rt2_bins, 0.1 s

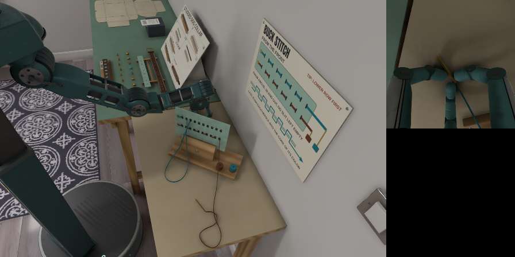R 551 -286 -2, 1 -1 -100, -65 -76 0, 16, tips 0 -17 136, 14 8 136, -14 8 136. Base. Camera -194 -753 889, 56 37 -74, 59 -81 4

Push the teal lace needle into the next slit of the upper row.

0 128 128 128 128 128 128 226 128 128 128 128 128 128 128 128 128 128 128 128
